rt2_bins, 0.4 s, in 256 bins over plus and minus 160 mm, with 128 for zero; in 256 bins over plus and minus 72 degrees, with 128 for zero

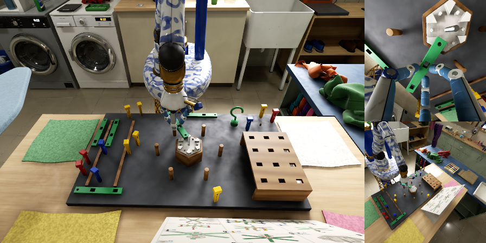R 432 47 101, 0 0 -100, 46 -89 0, 23, tips 0 -23 147, 15 9 146, -16 10 146. Base. Camera 966 90 614, -73 -2 -69, -2 100 -1

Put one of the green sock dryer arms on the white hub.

0 128 127 120 130 128 126 241 128 128 128 128 128 128 128 128 128 128 128 128
